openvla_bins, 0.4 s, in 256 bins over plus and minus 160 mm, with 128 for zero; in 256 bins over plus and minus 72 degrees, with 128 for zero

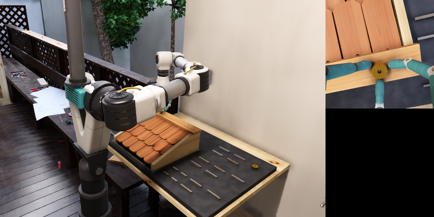R -6 10 1504, -4 92 39, 4 -39 92, 34, tips 0 -24 199, 20 12 200, -20 11 199. Base. Camera 764, 3 -92 -39

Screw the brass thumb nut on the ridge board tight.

128 128 128 128 134 131 33 128 133 128 124 125 128 132 126 128 128 128 128
